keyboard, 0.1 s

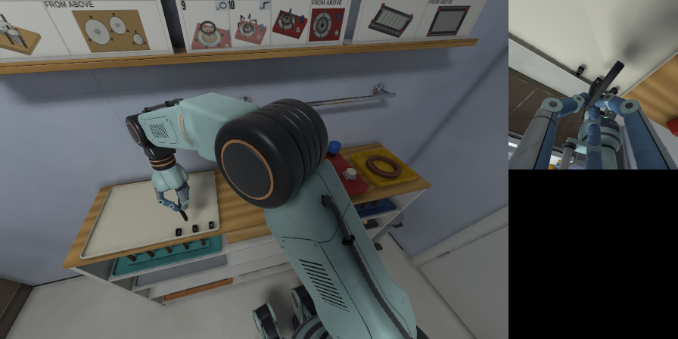R -227 466 305, 8 97 -23, 96 -1 29, 3, tips 0 -14 146, 7 5 144, -5 5 145. Base. Head -23 45. Camera 584, 0 71 71, 100 0 0

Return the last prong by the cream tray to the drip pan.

> d19 r6 w14 i1 q2 x3
